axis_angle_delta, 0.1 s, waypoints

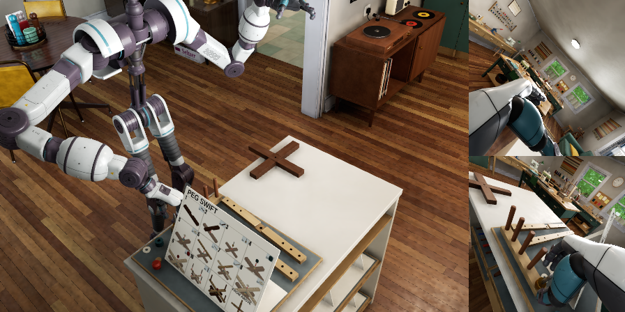R 616 -383 92, 1 -1 -100, 87 48 1, 53, tips 21 21 153, 34 94 155, 9 94 154. L 518 488 562, 68 -72 -12, -73 -68 -3, 119, tips 21 14 152, 30 -130 154, 6 -130 154. Base. Camera 1613 -1043 1329, -54 55 -64, 74 67 -6

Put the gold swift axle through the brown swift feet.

right position: -0.1 -0.3 -1.2; rotation: -0.48 -0.88 -0.01 0.1; gripper: 4.5; thumb: 0.0 0.5 0.0; index: 0.0 -0.5 0.0; middle: 0.0 -0.5 0.0
left position: 0.0 0.0 0.0; rotation: 0.73 0.35 -0.58 0.1
base: 0.1 -0.1 0.0
